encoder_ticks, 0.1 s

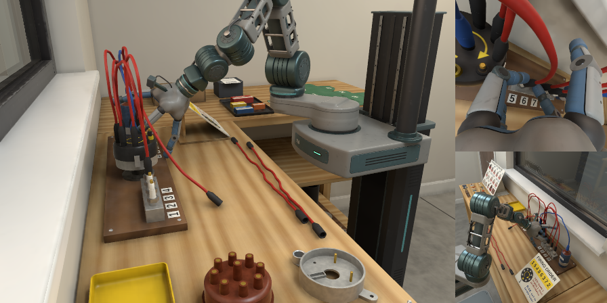R joints 56 -91 21 118 41 8 131, 631 -70 967, 69 -31 -66, -42 -91 -1, 14, tips 0 -17 154, 98 0 155, 0 16 155, -98 0 155. Torso joints 574. Base. Camera 755 963 1283, -32 -88 -36, -94 34 -2
2688,1010,2287,3388,2515,2143,3543,14,0,-17,154,98,0,155,0,16,155,-98,0,155,574,0,0,2048

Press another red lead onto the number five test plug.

2717,943,2273,3400,2537,2165,3563,12,0,-17,154,99,0,155,0,15,156,-98,0,155,573,0,0,2048
